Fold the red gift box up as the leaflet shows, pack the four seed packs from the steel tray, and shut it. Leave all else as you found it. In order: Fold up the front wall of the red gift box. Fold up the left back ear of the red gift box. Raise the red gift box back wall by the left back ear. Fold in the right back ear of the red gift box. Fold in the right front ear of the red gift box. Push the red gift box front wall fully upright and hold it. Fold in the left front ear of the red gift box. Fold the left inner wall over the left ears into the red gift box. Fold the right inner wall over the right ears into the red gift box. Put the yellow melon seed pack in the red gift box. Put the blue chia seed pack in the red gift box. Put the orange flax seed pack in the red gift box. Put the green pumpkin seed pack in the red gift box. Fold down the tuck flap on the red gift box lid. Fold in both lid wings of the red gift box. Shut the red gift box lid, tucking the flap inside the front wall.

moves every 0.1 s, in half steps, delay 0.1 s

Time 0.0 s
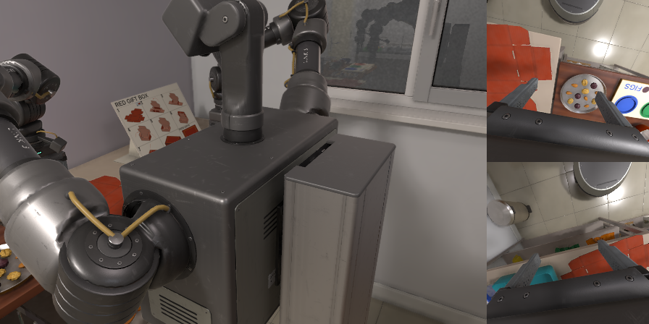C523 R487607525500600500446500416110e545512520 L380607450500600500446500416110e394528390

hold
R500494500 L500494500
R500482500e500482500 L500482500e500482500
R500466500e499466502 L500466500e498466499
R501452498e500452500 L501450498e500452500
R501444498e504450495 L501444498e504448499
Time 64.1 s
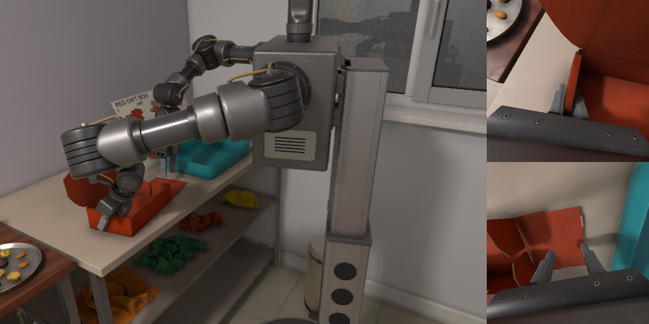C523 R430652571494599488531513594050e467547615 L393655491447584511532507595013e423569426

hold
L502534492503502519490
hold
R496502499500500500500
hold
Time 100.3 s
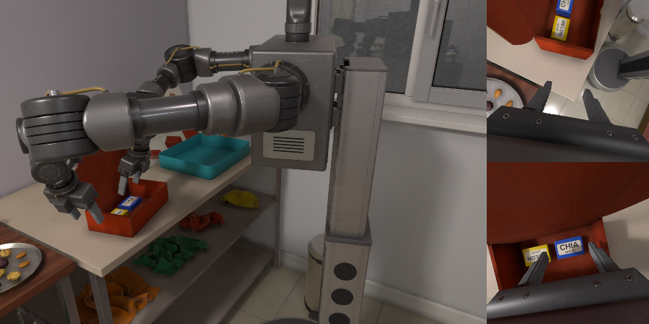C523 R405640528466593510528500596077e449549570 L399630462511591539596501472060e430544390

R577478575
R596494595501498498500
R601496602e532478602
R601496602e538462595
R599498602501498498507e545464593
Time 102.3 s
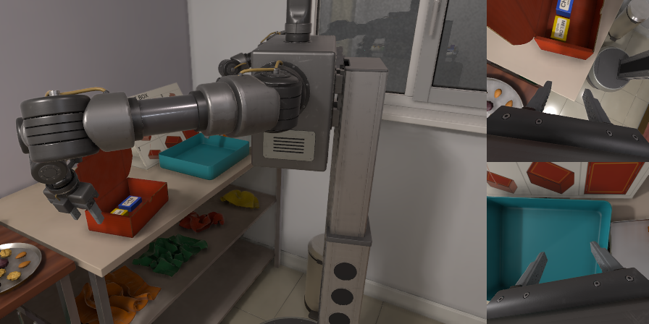C523 R465636645467594508524500597084e539544653 L399630461511591539596501472060e430544390

R539504631
R539504629
R539504631500500500500
R538504633500498500500
R537510630
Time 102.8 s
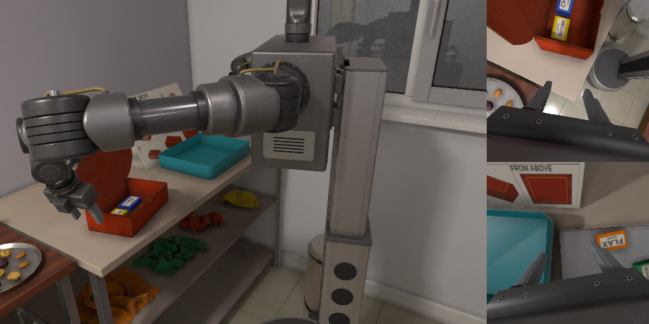C523 R475637679468594507522500597084e550547653 L399630462511591539596501472060e430544390

R534538617
R527564597
R516556556
R505534520
R500512500
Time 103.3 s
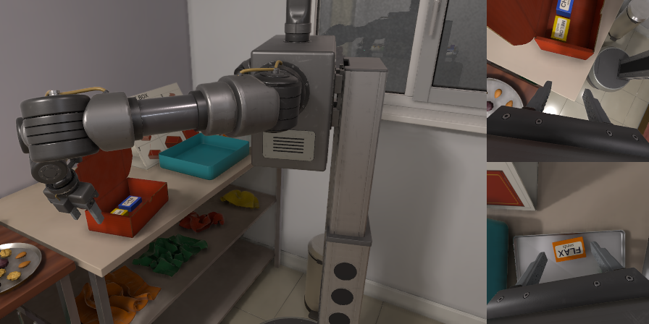C523 R481647703468594507521500598084e539551653 L399630462511591539596501472060e430544390

hold
hold
hold
R501514498500502500500
R503528497500506500500
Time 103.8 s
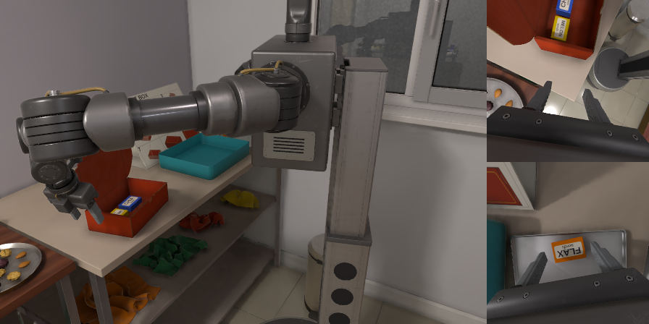C523 R482648703468594508522500598084e538551653 L399630462511591539596501472060e430544390

R503534497
R501530498500502500485
R500522500
R500512500
hold
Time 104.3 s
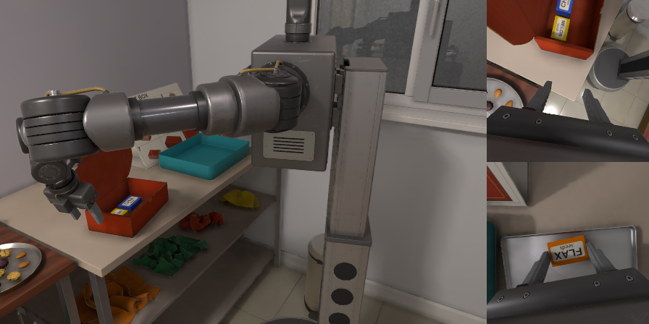C523 R482655702468594508524500597069e536555653 L399630461511591539596501472060e430544390

hold
hold
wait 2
R502492501
R501476496
R491442479
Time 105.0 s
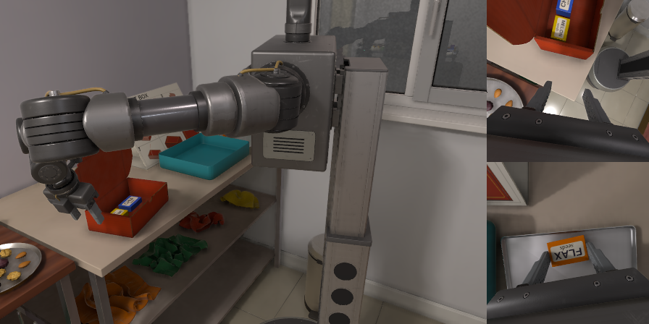C523 R482654702468594508524500597069e536555653 L399630462511591539596501472060e430544390

R482414452
R470414419
R461432394500502500500
R454454382
R452470379
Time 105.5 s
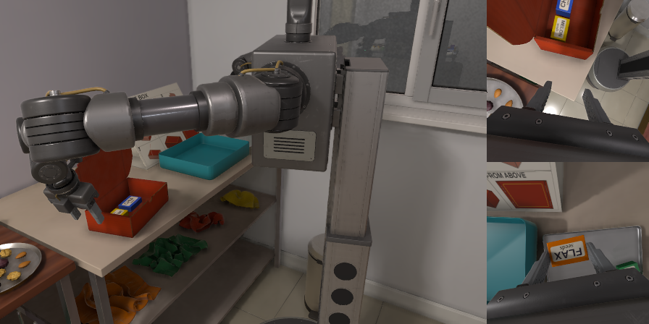C523 R475637684468594509525499597069e548547653 L399630461510591539596501472060e430544390

R451484377
R450492372498500499500
R451498370
R451498370
R452498373498502499500e420490497
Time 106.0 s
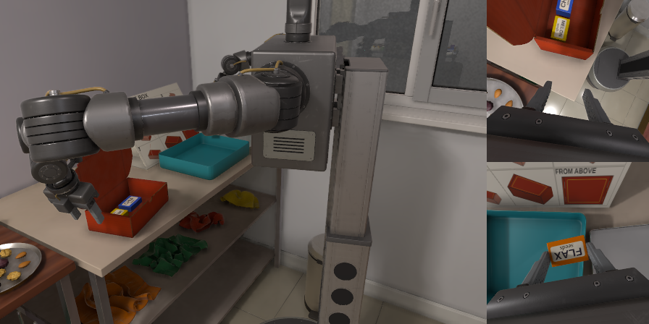C523 R463634652468594509526499597069e543546653 L399630462511591539596501472060e430544390

R450498372
R451498377
R453500375500500500500
R452498373e377494466
R452498373e367490455
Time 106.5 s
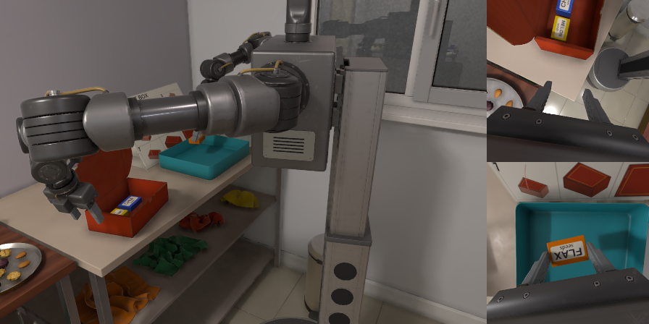C523 R451633620468594509527499596069e519545650 L399630462511591539596501472060e430544390

R451498375e364490442
R451498375498502499500e366488428
R452498373e368488414
R453498375e376486402
R453498375e388492395
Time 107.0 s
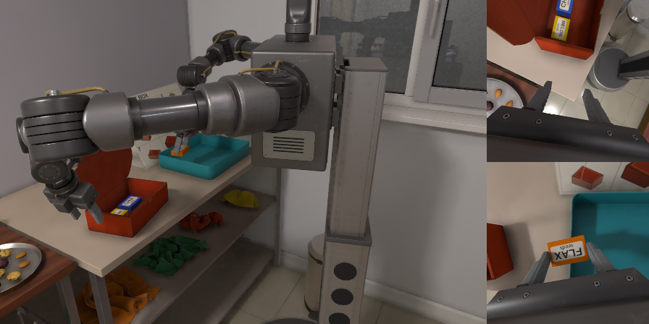C523 R438633587469595509528500596069e485542633 L399630462511591539596501472060e430544390

R453498375500502500500
R457498370e407492377
R459498370e419488372
R461498371e431474365
R461500369e442482362
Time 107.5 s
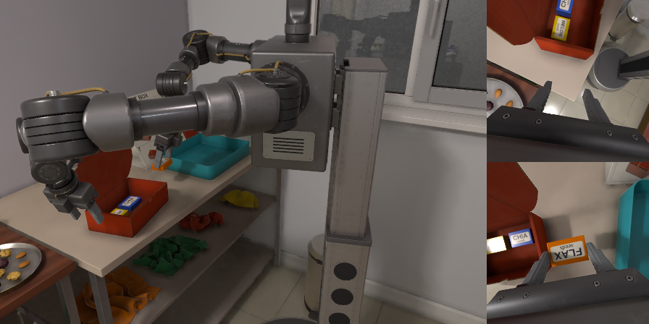C523 R426633554469595510529500596069e460540604 L399630462511591539596501472060e430544390

R463498372e457494370
R463498372e466508373
R463498372e477508373
R463502372
R467518379
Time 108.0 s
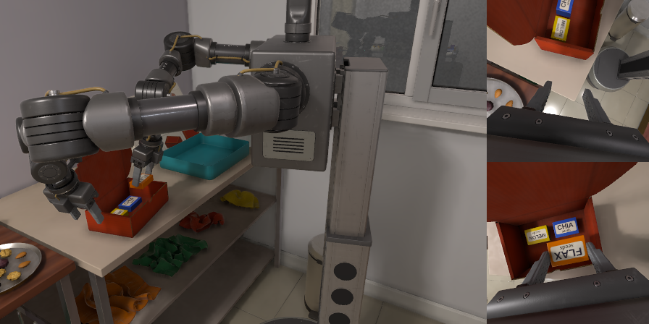C523 R417633521469595510529500596069e449538569 L399630462511591539596501472060e430544390

R469530394
R482524437
R492510477
hold
hold
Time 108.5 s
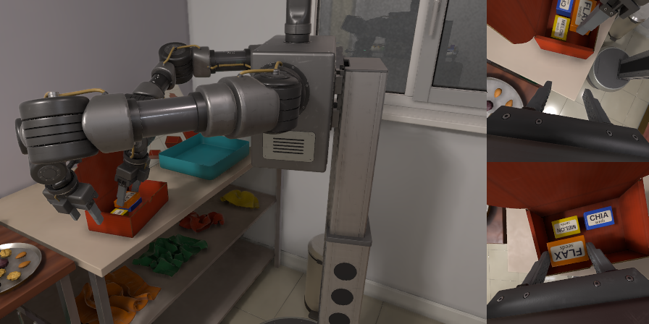C523 R411637503469595510529500596069e449544547 L399630461511591539596501472060e430544390

hold
hold
R501532502
R501564504
R503576505
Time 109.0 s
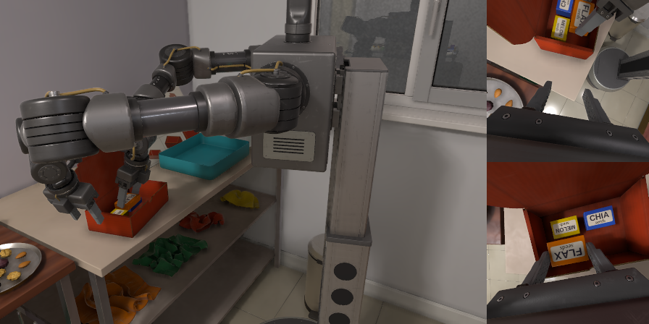C523 R412642503469595510529500596069e449546548 L399630461511591539596501472060e430544390

R499566502
R500550500
R502534501
R502516499e503524505
R502508501500500500507e502520507
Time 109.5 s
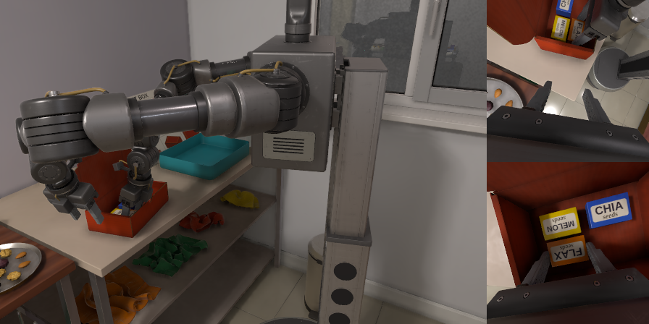C523 R412655504469595510528500596069e450557546 L399630461511591539596501472060e430544390

hold
R499502502
hold
R500498500
R500488500
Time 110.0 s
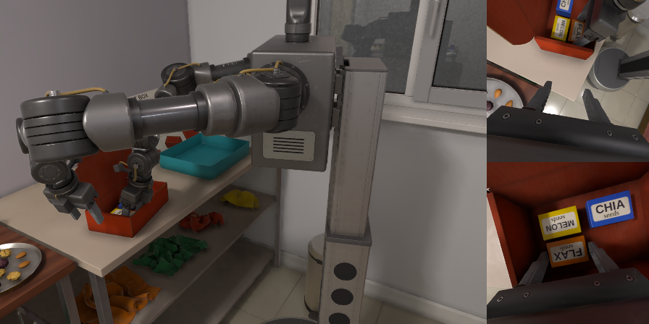C523 R412656504469595510529500596076e450560547 L399630461511591539596501472060e430544390

R500472500
R500448500
R500426500
R500416500
R504422509
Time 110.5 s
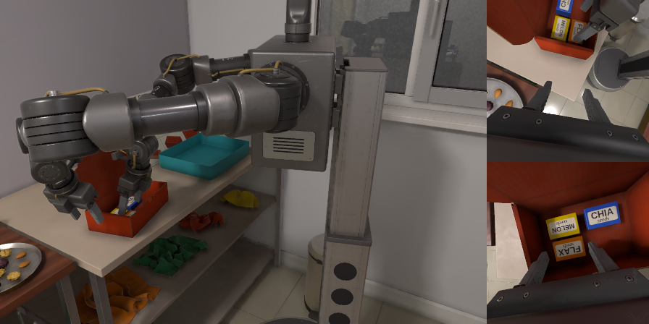C523 R412644504469595509529500596076e449553548 L399630462511591539596501472060e430544390

R514450554500508500500e496444546 Le500498500
R525478604500518500500e498450582
R531494635500524500500e503450596
R532496639501526498500e509460602
R533496636501524498500
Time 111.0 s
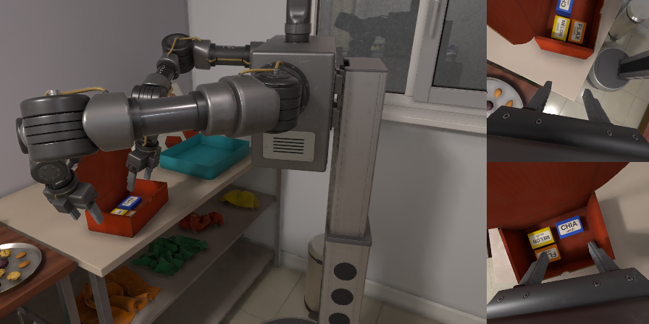C523 R416635524469594513540500592076e449539563 L399630462511591539596501472060e430543390

R534496634501524498500
R534496632500524500500
R536498634500524500500
R538498635501524498500e543488607
R542498634501526498500e548486598
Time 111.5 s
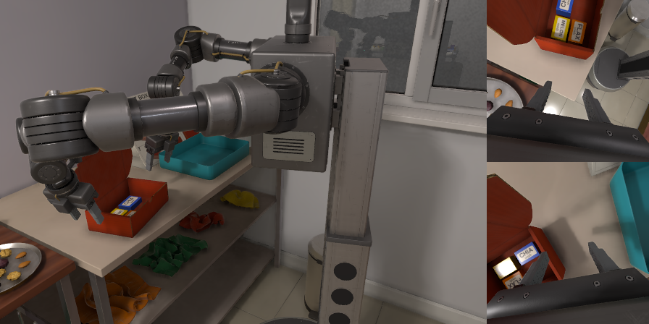C523 R425634558473595519559500581076e455536592 L399630461511591539596501472060e430544390

R546498629502524501500
R551500624500524500500
R553498624500524500500
R554500627500524500500
R556500627501524498500
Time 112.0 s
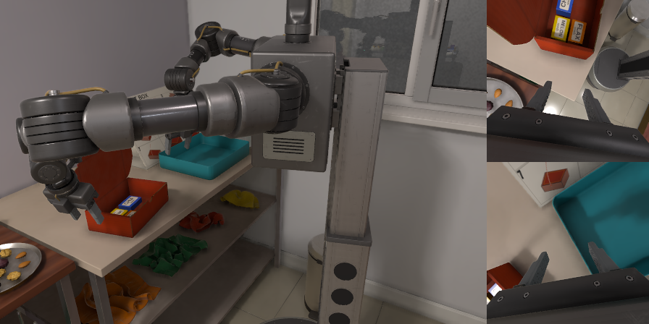C523 R438633592478595524575500566076e471534618 L399630461511591539596501472060e430544390

R557500625501524498500
R557500624502524501500
R560502622502524501507
R564502621500524500500
R567502620500524500500e608506552
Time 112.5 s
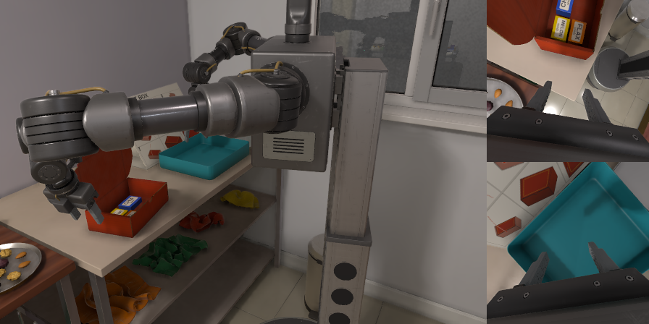C523 R453634624484595528587500549076e496536640 L399630462511591539596501472060e430544390

R569502618500524500500
R570502617502524501500
R573504613502524501500
R577506614502524501500
R578506615500524500500
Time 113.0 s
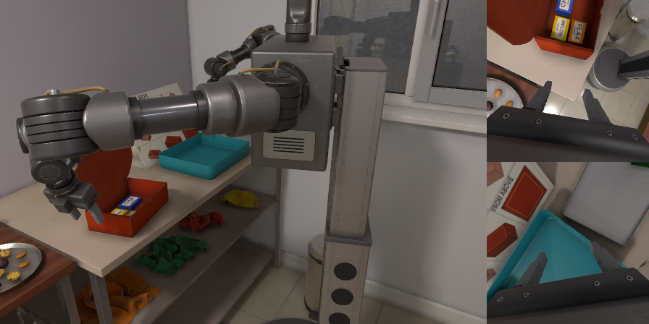C523 R473635657491595531596500527083e529541652 L399630462511591539596501472060e430543390

R579506613500524500500
R578506610501524498500
R578506610502524499500
R578504610502524501500
R580506611502524501500
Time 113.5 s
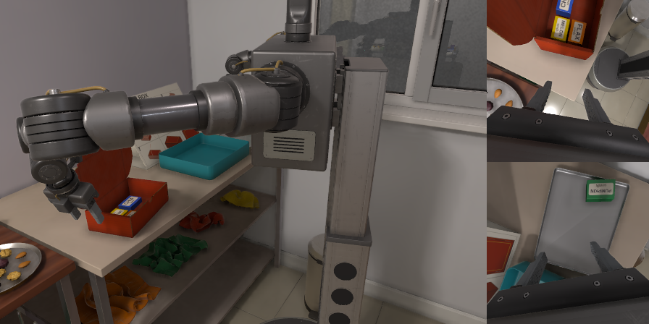C523 R491636683498595532600500508083e545545653 L399630462511591539596501472060e430543390

R580506611500524500500
R577512612500524500500
R563538602502518501500
R543564586502512499500
R523556554
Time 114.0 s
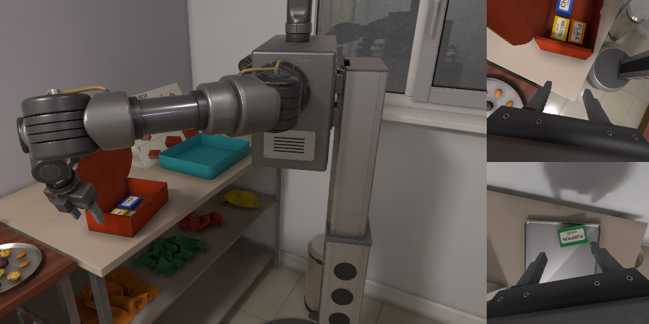C523 R511644713504595532599500488083e546548653 L399630462510591539596501472060e430543390

R503530519
R498512499
hold
hold
hold
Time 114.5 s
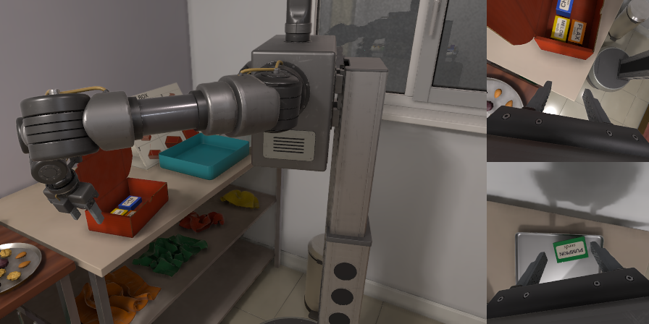C523 R512648715505595532599499488083e542550653 L399630461510591539596501472060e430543390

R502514499
R507528496e502518499
R508534494
R505532497500500500486
R498520499
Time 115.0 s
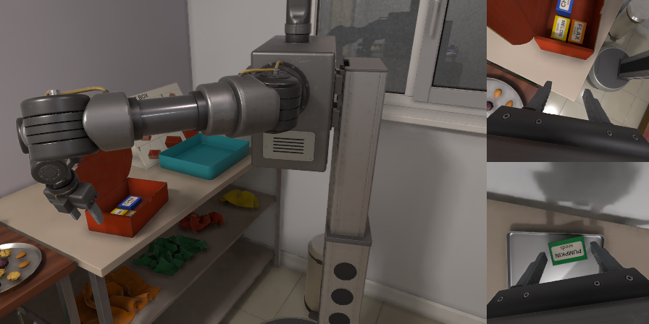C523 R513654715505595532599499488083e542553653 L399630462511591539596501472060e430544390

R500512500
hold
hold
R500500500500500500497
hold
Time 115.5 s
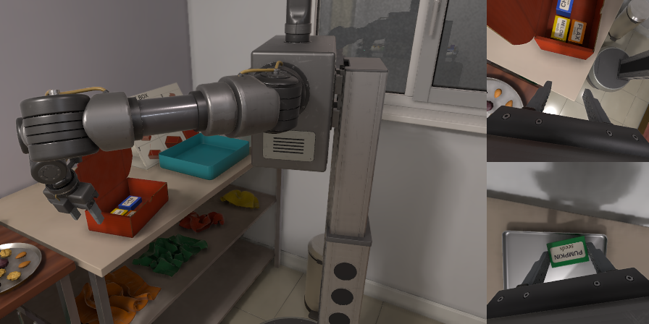C523 R513656715505595532599499488069e541554653 L399630461511591539596501472060e430543390

R500500500
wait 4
R502500501
hold
hold
R500488500
R497472495500498500500
R485444477500488500500
R470424452500476500500
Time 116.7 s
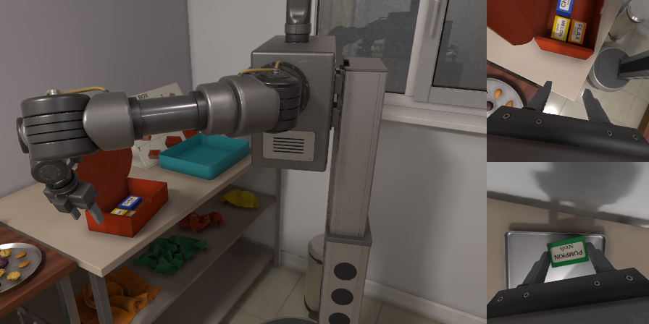C523 R512653715504595532599499488068e543553653 L399630462511591539596501472060e430543390

R448432424499468502500
R431454402500468500500
R422468392500468500500
R420472391500470500500
R422476390498470499500
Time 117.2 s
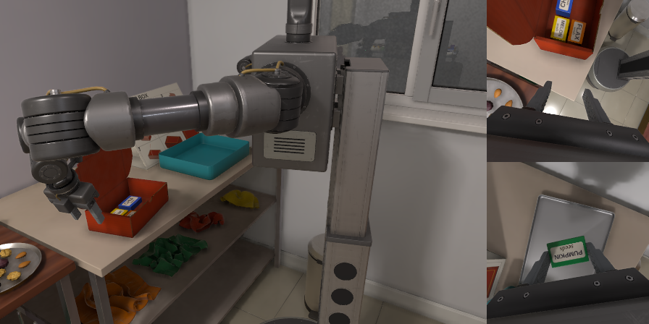C523 R499639695496594533599500513068e553548653 L399630461510591539596501472060e430543390

R421476387498470499500
R423482388500470500500
R422488385500468500500e437488503
R423494388498468499500e424484498
R421496387498470499500e416490498
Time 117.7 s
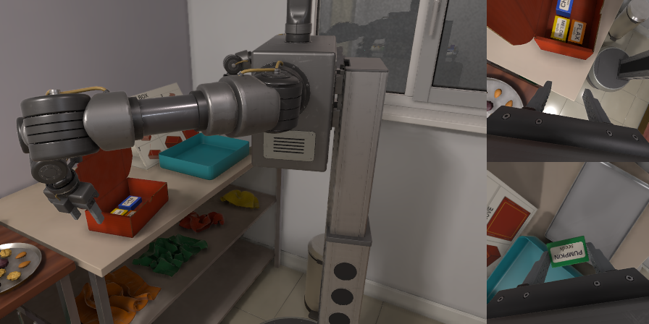C523 R479634667487594531592499539068e543546653 L399630462511591539596501472060e430543390

R423498386498470499500e408496494
R427500387498470499500e406496487
R430498383500468500500e400494481
R433498380500470500500e400494473
R438498379500470500500e395498465 Le500502500
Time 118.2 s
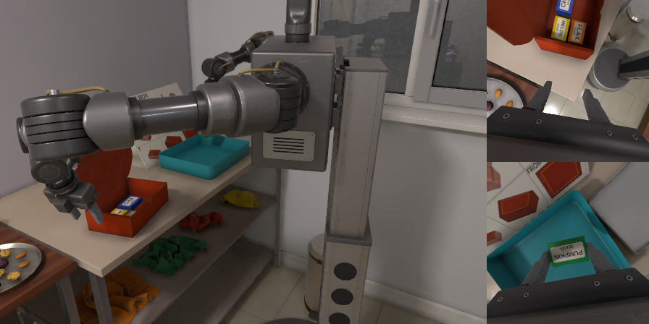C523 R460633637480594526578499563068e520544650 L399630462511591539596501472060e430543390

R443500376498470499500e397496459 Le502506499
R448502378498470499500e397494451
R447494376499470502500e392478439
R450498372500468500500e393482429
R451496370500468500500e399488423
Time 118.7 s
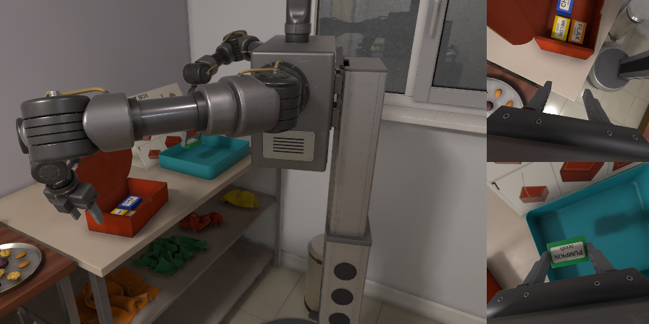C523 R444633602473594519556499583068e487541634 L399630462511591539596501472060e430543390

R454500373498470499500e410500421
R452498373498470499500e414500414
R452498371500472500500e420498407
R456498372499476502500e427496403
R457498370499484502500e426478382
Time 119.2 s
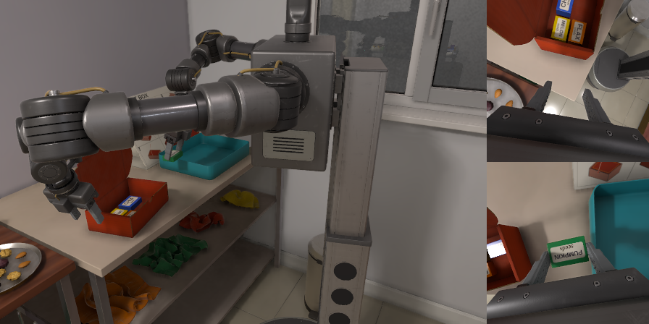C523 R433633573470595512535499594068e468541617 L399630462511591539596501472060e430544390

R459498370e432480371
R461498371
R463502372
R465518378
R469530392
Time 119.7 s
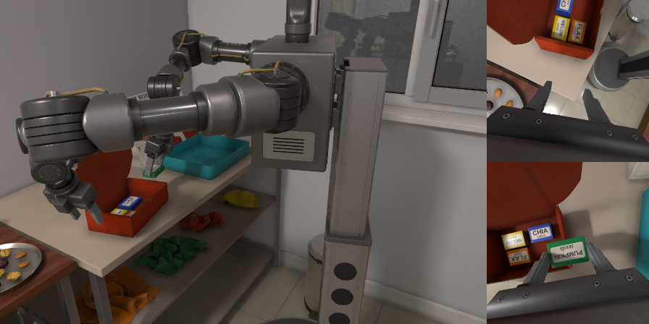C523 R422633539469594510528499596068e453539585 L399630461511591539596501472060e430544390

R483524435
R494510476
hold
hold
hold
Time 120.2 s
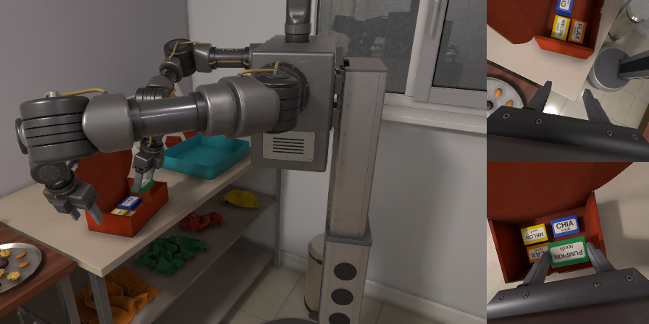C523 R418637524469594510528499596068e449544570 L399630461511591539596501472060e430544390

hold
R498498499
R498498501
hold
hold
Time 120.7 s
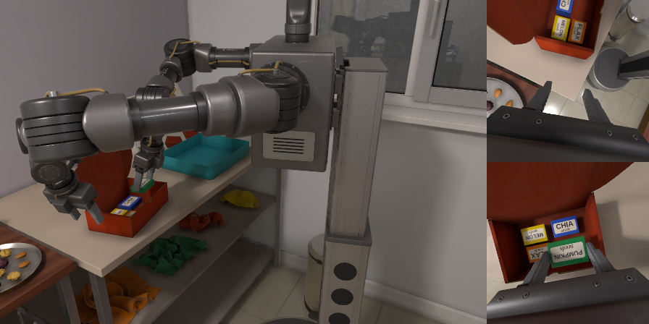C523 R418637524468594510528500596068e449544570 L399630461511591539596501472060e430544390

hold
hold
R501532498
R499564498
R499578498e500554484
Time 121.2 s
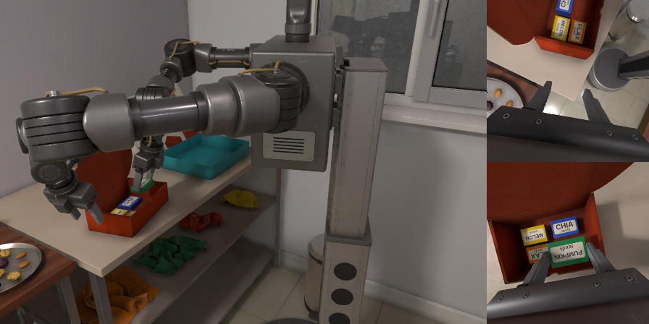C523 R418639524468594510528500596068e449545570 L399630461511591539596501472060e430544390

R499568498e501544488
R501548498
R502532501
R502516501
R500508500500500500508
